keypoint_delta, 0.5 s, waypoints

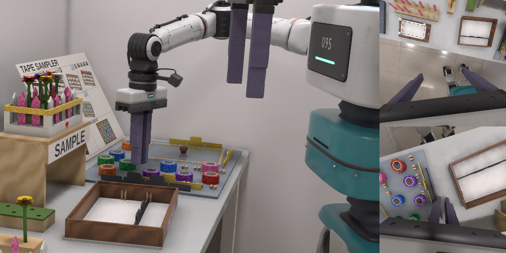R -93 374 1326, 0 100 0, -59 0 -81, 13. L 92 122 897, 0 100 0, -14 0 99, 128. Camera 458, 1 21 98, 100 -6 0

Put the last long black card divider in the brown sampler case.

R490508563488500506513500495 L500500500
